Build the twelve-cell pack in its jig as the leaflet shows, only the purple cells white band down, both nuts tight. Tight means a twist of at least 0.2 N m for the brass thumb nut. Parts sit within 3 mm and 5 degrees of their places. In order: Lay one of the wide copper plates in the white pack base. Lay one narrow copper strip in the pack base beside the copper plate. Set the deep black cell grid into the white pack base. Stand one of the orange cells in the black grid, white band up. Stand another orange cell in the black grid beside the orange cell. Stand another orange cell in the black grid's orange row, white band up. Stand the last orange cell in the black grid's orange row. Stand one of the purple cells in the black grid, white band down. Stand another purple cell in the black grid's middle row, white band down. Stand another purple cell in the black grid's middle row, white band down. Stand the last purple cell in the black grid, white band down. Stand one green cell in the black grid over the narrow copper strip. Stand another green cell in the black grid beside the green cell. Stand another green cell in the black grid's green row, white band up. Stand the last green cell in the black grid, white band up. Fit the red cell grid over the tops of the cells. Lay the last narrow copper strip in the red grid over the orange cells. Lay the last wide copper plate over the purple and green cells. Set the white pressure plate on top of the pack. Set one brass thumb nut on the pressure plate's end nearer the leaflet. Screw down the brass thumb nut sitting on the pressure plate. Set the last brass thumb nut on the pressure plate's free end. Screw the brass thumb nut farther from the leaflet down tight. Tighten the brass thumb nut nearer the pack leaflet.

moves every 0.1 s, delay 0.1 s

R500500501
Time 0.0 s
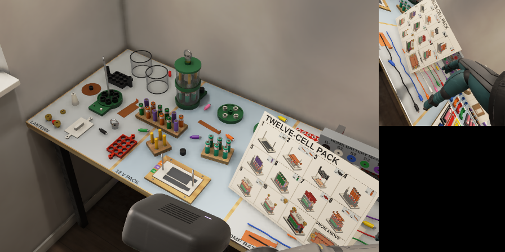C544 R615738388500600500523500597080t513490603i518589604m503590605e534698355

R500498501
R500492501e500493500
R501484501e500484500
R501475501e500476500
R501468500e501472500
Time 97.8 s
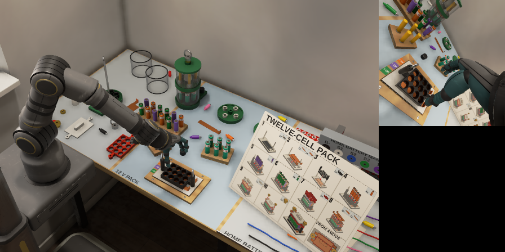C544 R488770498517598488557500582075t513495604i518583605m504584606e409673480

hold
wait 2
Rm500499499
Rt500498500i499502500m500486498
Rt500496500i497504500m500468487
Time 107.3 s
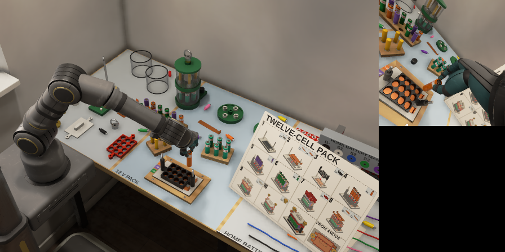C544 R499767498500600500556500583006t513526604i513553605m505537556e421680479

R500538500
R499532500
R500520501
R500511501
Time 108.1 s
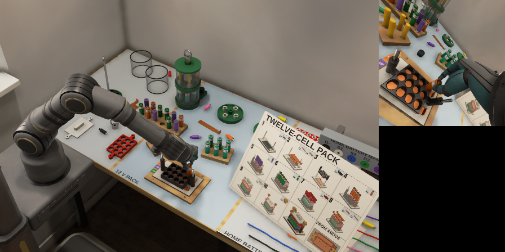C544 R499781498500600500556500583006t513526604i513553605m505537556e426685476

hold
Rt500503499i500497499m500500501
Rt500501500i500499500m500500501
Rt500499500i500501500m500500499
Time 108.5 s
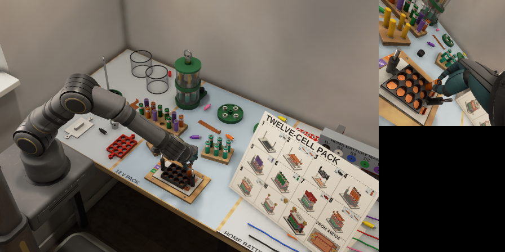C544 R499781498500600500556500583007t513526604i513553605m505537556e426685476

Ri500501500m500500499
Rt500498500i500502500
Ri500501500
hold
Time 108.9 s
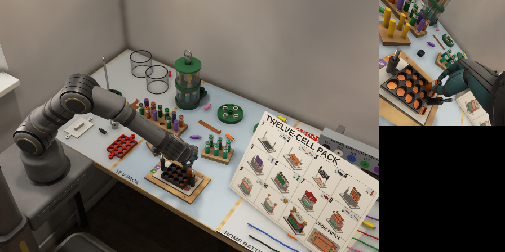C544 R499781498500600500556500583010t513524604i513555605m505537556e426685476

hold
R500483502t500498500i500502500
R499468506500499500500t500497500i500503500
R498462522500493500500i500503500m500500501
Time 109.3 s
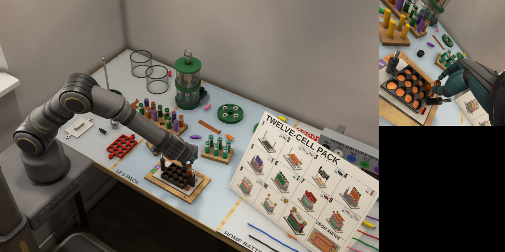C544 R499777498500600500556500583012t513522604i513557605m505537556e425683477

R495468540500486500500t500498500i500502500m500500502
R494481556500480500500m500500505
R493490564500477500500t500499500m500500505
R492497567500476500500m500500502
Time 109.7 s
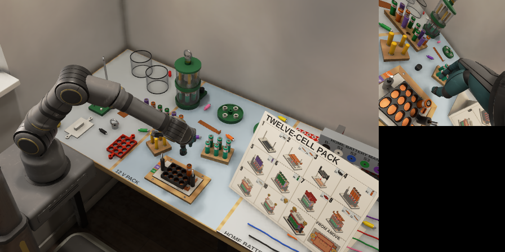C544 R498770510501600500544500590015t513520604i513559605m505537559e423681481

R492499568500475500500m500500502
R492500568500475500500
R492500568500475500500
R492500568500475500500m500500501
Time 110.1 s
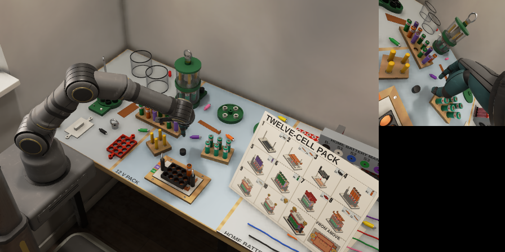C544 R495769533500600500515500599015t513520604i513559605m505537561e428685488

R492500567500475500500
R493502565500477500500
R493505561500480500500
R495514545500486500500
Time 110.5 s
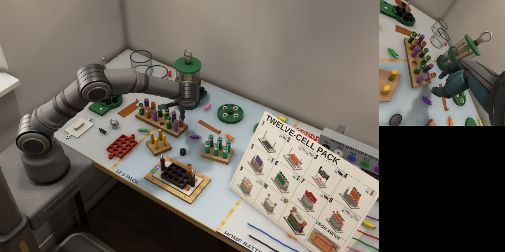C544 R493769552500600500492500600015t513520604i513559605m505536562e432690495

R496521528
R498520513
hold
hold
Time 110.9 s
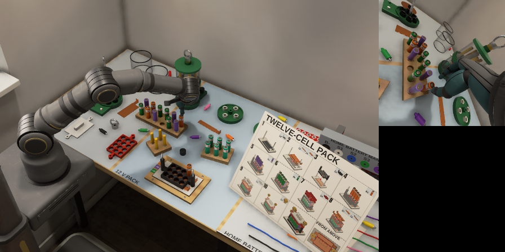C544 R492775561500600500483500598015t513520604i513559605m505536562e436697501

hold
hold
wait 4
R500507499500499500500
R500514499
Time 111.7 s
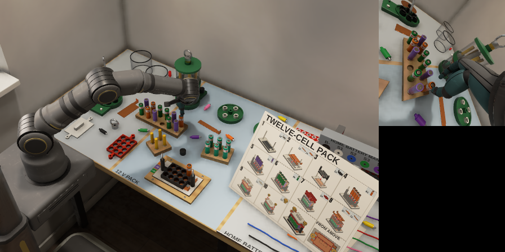C544 R492776561500600500483500598015t513520604i513559605m505536562e437698501

R501519499
R500518500
R500512500
hold
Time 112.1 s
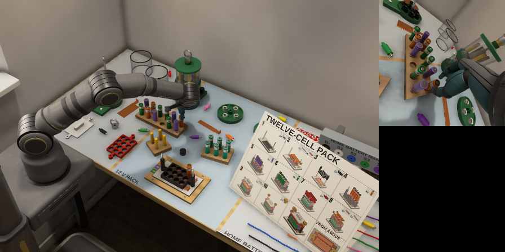C544 R492781561500600500482500598015t513520604i513559605m505536562e438700501

hold
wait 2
Rt500504500i500495500
hold
Rt500504500i500495500
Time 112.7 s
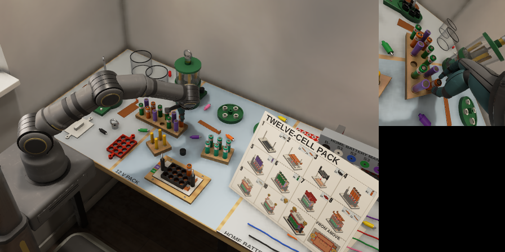C544 R492782561500600500482500598014t513520604i513558605m505536562e438701501

Rt500504500i500494500
Ri500494500
Rt500501500i500498500
Rt500503499i501496498
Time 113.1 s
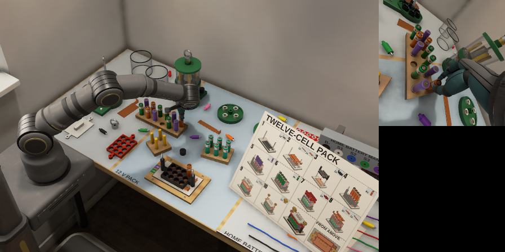C544 R492782561500600500482500598008t513524605i513553606m505537562e438701501

Rt501508498i502492497m500500498
Rt501509497i502490496m500500497
Rt501510497i501491497
Rm500500497
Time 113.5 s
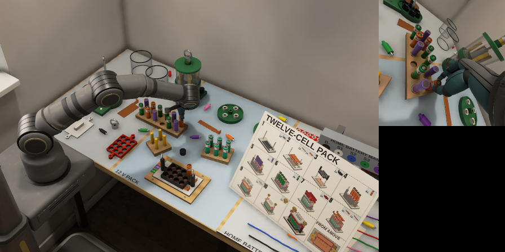C544 R492782561500600500482500598006t513525604i514551605m506537560e438701501

Rt500506499i500495499
Rt500504499i500497499m500500497
hold
hold
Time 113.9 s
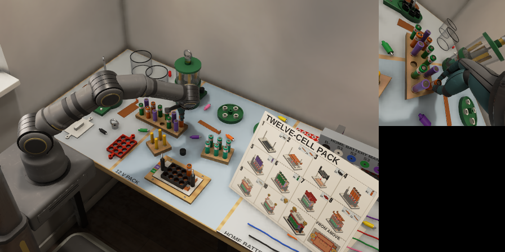C544 R492782561500600500482500598007t513525604i513552605m506537557e438701501

R500484500
R500466500
R500447500
R500437497500502500500
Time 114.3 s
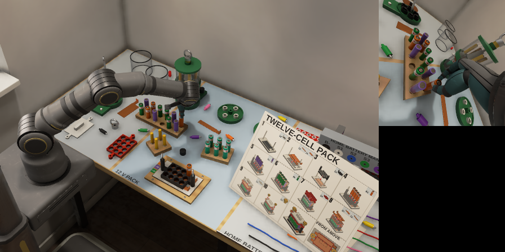C544 R492777561500600500482500598007t513525604i513552605m506537556e438699501

R501439484500507500500
R501448468500513500500i501495499
R502465452500519501500t501506499i501494499
R502480442500522501500t501507498i501493498m500500499
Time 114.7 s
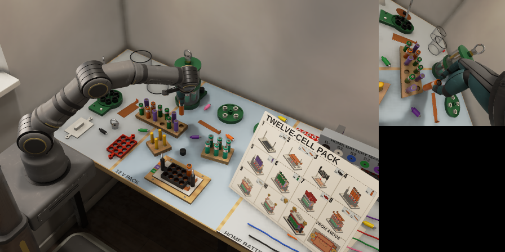C544 R492757553500600500493500600007t513525604i513552605m506537556e429687496

R503492437500524501500t501508498i501492498m500501498
R503497435500524500500t500509498i501491497
R503499434500524500500m500501498
R503500434500524500500
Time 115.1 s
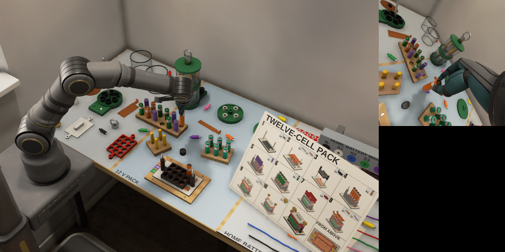C544 R493755536500600500516500599007t513525604i513551605m506538554e423681490

R503500433500524500500
R503501434499524500500
R503504437499523500500
R502509443499521500500
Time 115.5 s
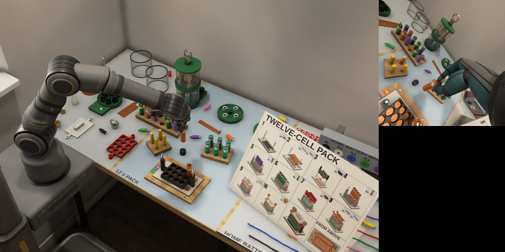C544 R494755515500600500541499591007t513525604i513551605m506538553e416676485

R502518457500516501500
R501523472500511500500
R501520486
R500512494
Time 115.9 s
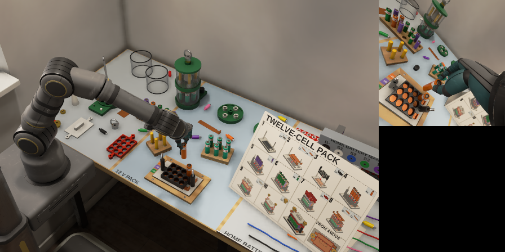C544 R495761502500600501556500583007t513525604i513551605m506538553e414675482

hold
hold
R500500501
hold
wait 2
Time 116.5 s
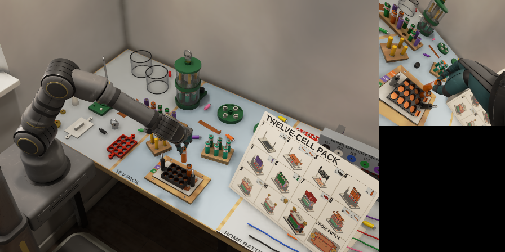C544 R495763501500600500557500582007t513525604i513551605m506538553e415676481

hold
R500513501t501509497m500500499
R500526501
R500539501
R500542501
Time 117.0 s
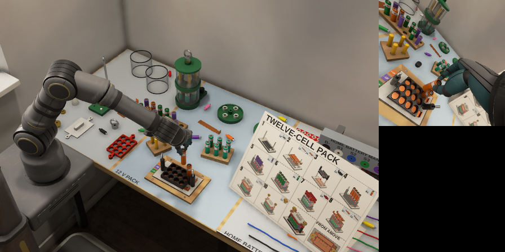C544 R495767501500600500557500582007t513525604i513551605m506538553e416677481

R500539501
R500532501
R500521501
hold
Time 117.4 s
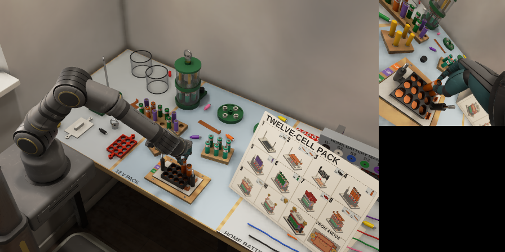C544 R495779501500600500557500582007t513525604i513551605m506538552e422681478

hold
hold
hold
Rt501507498i501493498
R500500500t500502500i500498500
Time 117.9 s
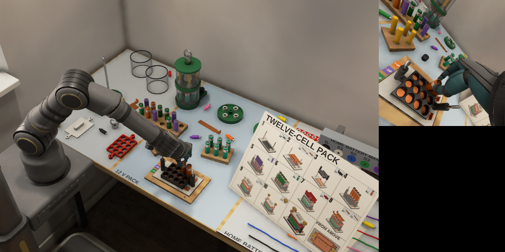C544 R495781501500600500557500582007t513525604i513551605m506538552e424682478

Rt500499500i500501500
Rt500499500i500501500
Rt500498500i500502500
hold
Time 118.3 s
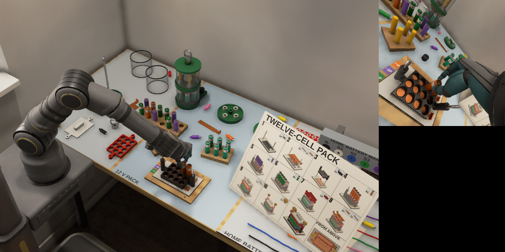C544 R495781501500600500557500582009t513524604i513553606m506538552e424682478

hold
Ri500502500m500499502
Rt500501500m500499504
Rt500501500m500499507
Rt501500500
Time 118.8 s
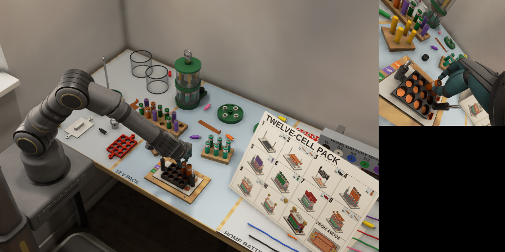C544 R495781501500600500557500582011t512523604i513556606m506537555e424682478

Rt500499500m500500503
Rm500500502
hold
Rm499500502
R500491501t500497500i500503499
R499475502m500500502
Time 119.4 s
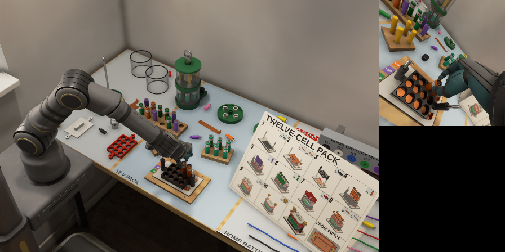C544 R495781501500600500557500582011t513522604i513556606m506536560e424682478

R494464513500497500500i500503500
R486465530500492500500m500500501
R478475547500486501500
R472486559500482501500
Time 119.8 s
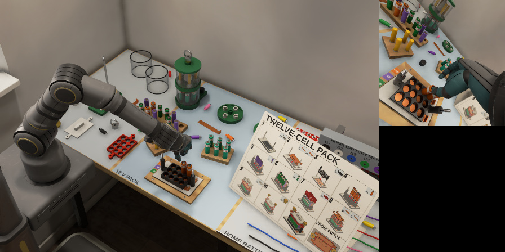C544 R493773504501600500555499584015t513520604i513559605m505536562e419678480

R469494564500480501500
R468498567500478500500
R467500567500478500500
R467500567500478500500
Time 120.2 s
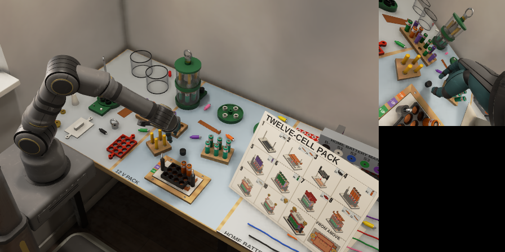C544 R484769523500600500536500593016t513520604i513559605m505536562e415676485

R467500567500478500500
R467500567500478500500
R467500567500478500500
R467499567500477500500
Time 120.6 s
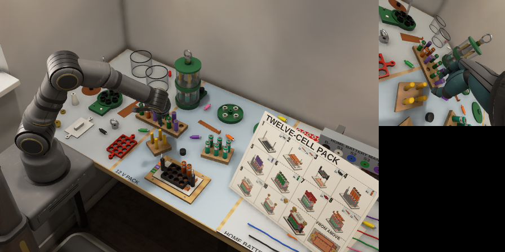C544 R473769544500600500513500599016t513520604i513559605m505536562e416676491

R468500565500479501500
R470502562501481501500
R475509551501486501500
R483519535
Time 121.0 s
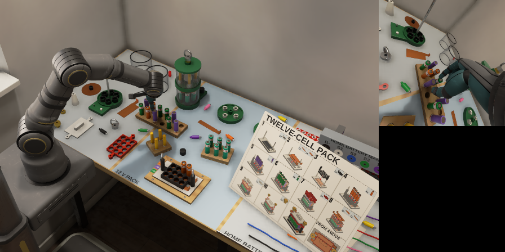C544 R463769564500600499490501599016t513520604i513559605m505536562e419679498

R491522519
hold
hold
hold
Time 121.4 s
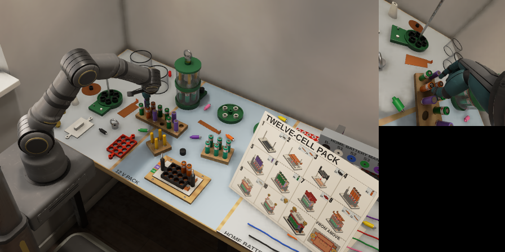C544 R459775573499600500482500598016t513520604i513559605m505536562e423683502

hold
hold
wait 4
R501508499500499499500
R501515499
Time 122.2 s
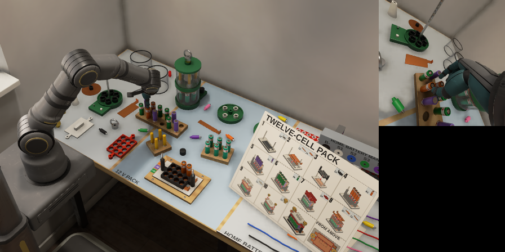C544 R459776573499600500483500598016t513520604i513559605m505536562e423683502

R501520499
R500518499
R500513499
hold
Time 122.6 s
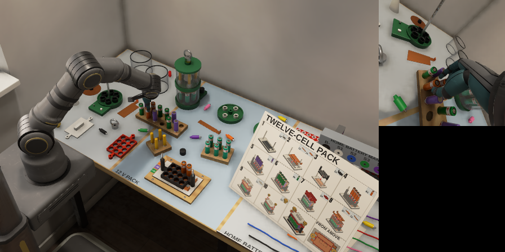C544 R459781573500600500482500598016t513520604i513559605m505536562e425685503

hold
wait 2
Rt500502500i500497500
Rt500504500i500495500
Rt500504500i500495500
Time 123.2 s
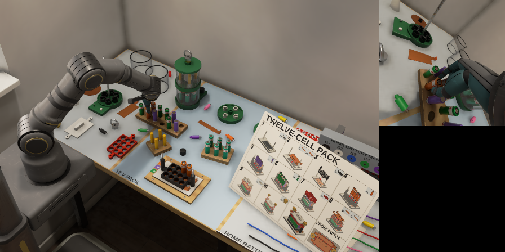C544 R459782573500600500482500598014t513520604i513558606m505536562e426686503

Rt500504500i500494500
Rt500503500i500494500
Rt500503500i500494500
Rt500499500i500498499
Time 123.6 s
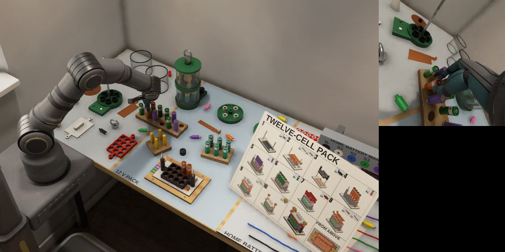C544 R459782573500600500482500598008t513524604i513553606m505536562e426686503

Rt501504499i501494498m500500499
Rt501509498i502491497m500500497
Rt501510497
Rt500511497i501491497m500500497
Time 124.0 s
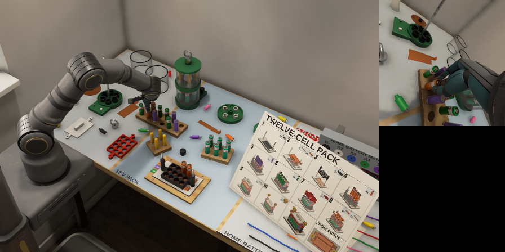C544 R459782573500600500482500598007t513524604i514551605m505537561e426686503

Rm500500497
hold
Rt501509498m500500497
hold
hold
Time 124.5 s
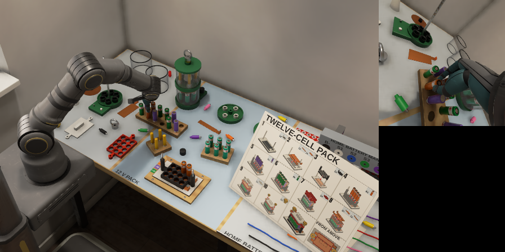C544 R459782573500600500482500598006t512525604i513551605m505537556e426686503

R500483501m500500498
R500466501
R501447500
R502438497499501500500t501510497m500501498
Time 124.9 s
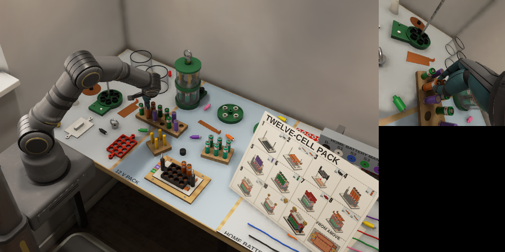C544 R459777573500600500482500598006t513525604i513551605m505537555e424684502

R507439485499505500500
R513448470500511500500
R520465453500516500500
R525480443500519501500
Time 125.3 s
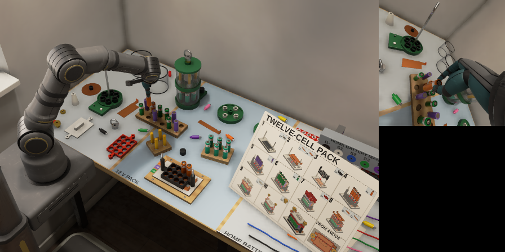C544 R461759568501600500488500599007t513525604i513551605m505538553e415677499

R528492437500521501500
R530497435500521501500
R530499434500522500500
R530499434500521500500
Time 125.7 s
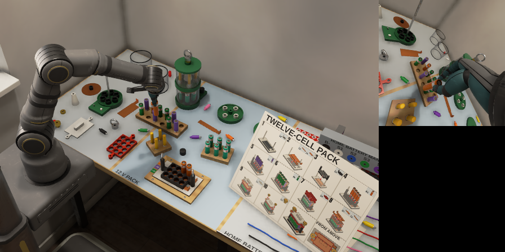C544 R470755549500600500510500599007t513525604i513551605m505538553e408673493

R529500434499522500500
R529500435499521500500
R529500435499522500500
R529500435500521500500
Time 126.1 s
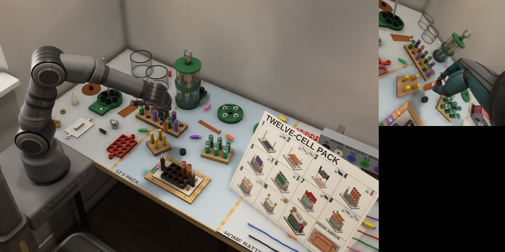C544 R481755525500600500536500593007t513525604i513551605m505538553e406671488

R528504438500520500500
R525510444500517500500
R519518459499513500500
R512523474499508500500
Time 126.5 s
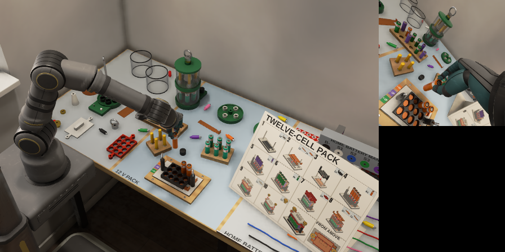C544 R488757509500600500552500585007t513525604i513551605m505538553e408672485

R506520488
hold
hold
R500501500
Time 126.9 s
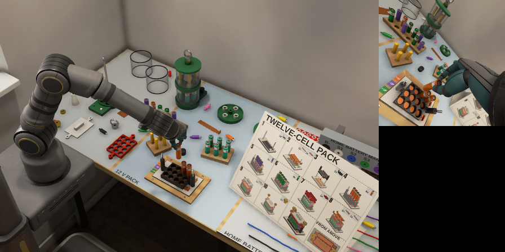C544 R490763504500600500557500582007t513525604i513551605m505538553e412674483

hold
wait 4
R500513501
R500526501
R500539500
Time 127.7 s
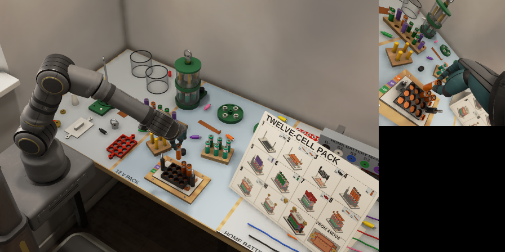C544 R490763504500600499557500582007t513525604i513551605m505538553e412674483

R500542500
R500539500
R500532500
R500521500
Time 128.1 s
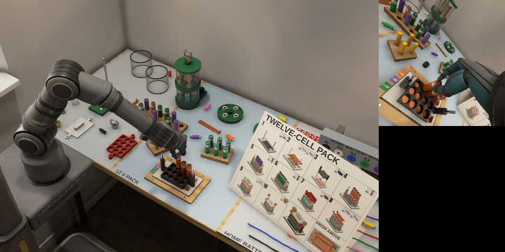C544 R490776504500600500556501583007t513525604i513551605m505538553e418678481

R500511500
hold
hold
hold
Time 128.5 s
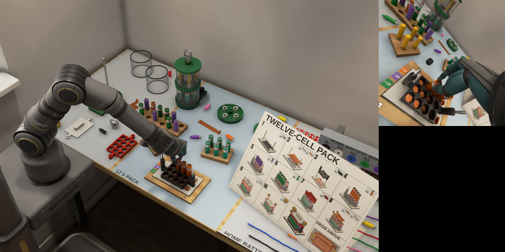C544 R490781504500600499556501583007t513525604i513551605m505538553e421680480

R500500501t501507498i501493498
Rt500502499i500498499
Rt500499500i500501500
Rt500499500i500501500
Rt500498500i500502500
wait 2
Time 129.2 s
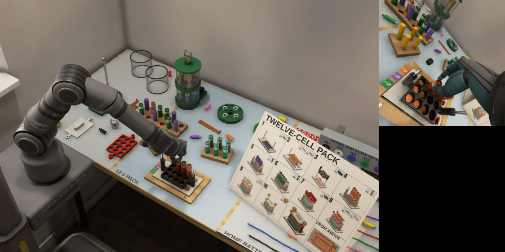C544 R490781504500600499556501583010t512523604i513553605m505538553e421680480

Ri500502500m500500501
Rt500501500m500500502
Ri500502500m500498503
Rm500500503
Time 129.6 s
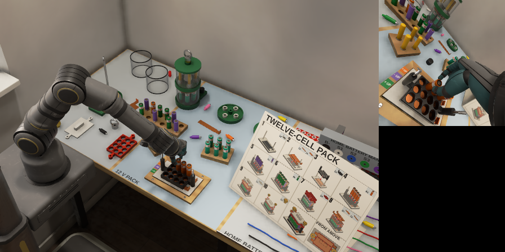C544 R490781504500600499556501583011t512523604i513555605m505537555e421680480

Rm500498504
Rm500498504
Rm500498504
Rm500500502
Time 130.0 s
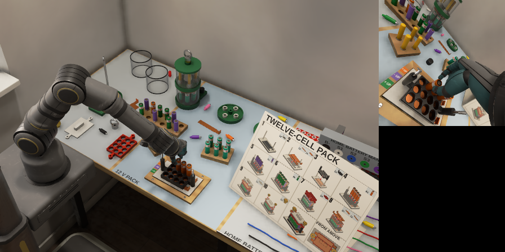C544 R490781504500600499556501583010t512523604i513556605m505535559e421680480

R500491501t500497500i500503500m500501502
R500475502
R496464512500497500500
R489465531500492500500m500501501
